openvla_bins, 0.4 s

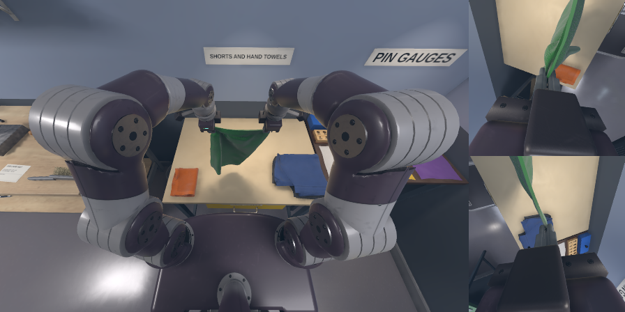R 131 -109 633, 0 27 96, 1 -96 27, 2. L -93 -110 635, 1 26 97, -1 97 -26, 7. Base. Head 0 56. Camera 1692, 0 -56 -83

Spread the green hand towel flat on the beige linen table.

127 128 128 128 128 128 0 127 128 128 128 128 128 12 161 136 131 128 128
